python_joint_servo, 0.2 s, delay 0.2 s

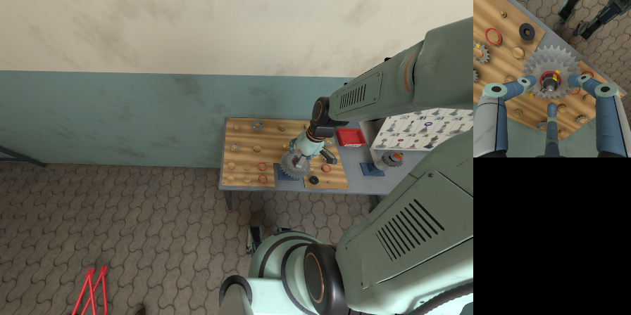R joints 3 9 130 -1 34 -98, 334 -25 950, -2 -2 -100, -10 99 -2, 59, tips 0 -38 147, 32 18 146, -32 18 147. Torso joints 277. Base. Camera 36 213 1507, 46 2 -89, 4 -100 0
arm.servo_j([0.060, 0.154, 2.274, -0.018, 0.593, -1.719])
arm.gripper.move(0.059)
arm.move_thumb(0.000, -0.038, 0.147)
arm.move_index(0.032, 0.018, 0.146)
arm.move_middle(-0.032, 0.018, 0.147)
torso.move(0.277)
base.move(0.000, 0.000, 0.000)

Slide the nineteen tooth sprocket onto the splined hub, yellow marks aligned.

arm.servo_j([0.165, 0.184, 2.130, 0.003, 0.706, -1.933])
arm.gripper.move(0.073)
arm.move_thumb(0.000, -0.044, 0.147)
arm.move_index(0.039, 0.023, 0.147)
arm.move_middle(-0.039, 0.023, 0.147)
